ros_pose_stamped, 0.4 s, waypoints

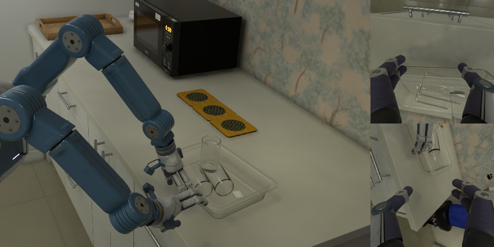R 688 36 124, 35 81 -48, 56 24 80, 80, tips 0 -49 146, 12 48 147, -12 48 147. L 606 224 43, 27 12 -96, -72 68 -12, 106, tips 0 62 146, 12 -61 146, -12 -61 146. Camera 924 -896 892, -24 85 -47, 95 30 6
right_pose: {position: {x: 0.6881, y: 0.0363, z: 0.1240}, orientation: {x: -0.349, y: -0.786, z: -0.509, w: 0.006}}
right_gripper: {position: 0.0797}
right_thumb: {thumb_x: 0.0000, thumb_y: -0.0490, thumb_z: 0.1457}
right_index: {index_x: 0.0115, index_y: 0.0475, index_z: 0.1466}
right_middle: {middle_x: -0.0115, middle_y: 0.0481, middle_z: 0.1470}
left_pose: {position: {x: 0.6058, y: 0.2242, z: 0.0433}, orientation: {x: -0.398, y: 0.905, z: 0.002, w: 0.149}}
left_gripper: {position: 0.1058}
left_thumb: {thumb_x: 0.0000, thumb_y: 0.0620, thumb_z: 0.1458}
left_index: {index_x: 0.0115, index_y: -0.0610, index_z: 0.1465}
left_middle: {middle_x: -0.0115, middle_y: -0.0609, middle_z: 0.1464}

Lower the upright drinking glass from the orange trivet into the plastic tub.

right_pose: {position: {x: 0.6882, y: 0.0366, z: 0.1240}, orientation: {x: -0.349, y: -0.786, z: -0.509, w: 0.006}}
right_gripper: {position: 0.0801}
right_thumb: {thumb_x: 0.0000, thumb_y: -0.0492, thumb_z: 0.1457}
right_index: {index_x: 0.0115, index_y: 0.0476, index_z: 0.1465}
right_middle: {middle_x: -0.0115, middle_y: 0.0492, middle_z: 0.1470}
left_pose: {position: {x: 0.6113, y: 0.2363, z: 0.0432}, orientation: {x: -0.398, y: 0.905, z: 0.004, w: 0.153}}
left_gripper: {position: 0.1056}
left_thumb: {thumb_x: 0.0000, thumb_y: 0.0616, thumb_z: 0.1454}
left_index: {index_x: 0.0115, index_y: -0.0607, index_z: 0.1470}
left_middle: {middle_x: -0.0115, middle_y: -0.0615, middle_z: 0.1469}
